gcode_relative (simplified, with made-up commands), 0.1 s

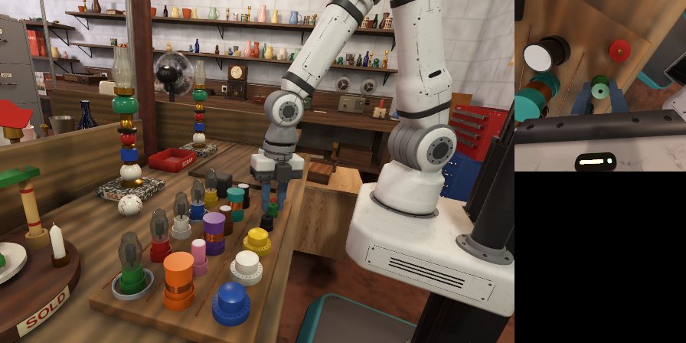R 348 212 53, -1 0 -100, -73 -68 1, 26. Camera 167 747 340, 37 -86 -35, -90 -42 9

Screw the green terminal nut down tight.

G91 G1 X0.0 Y0.0 Z0.0 A0.0 B0.2 C-3.1 S0.1
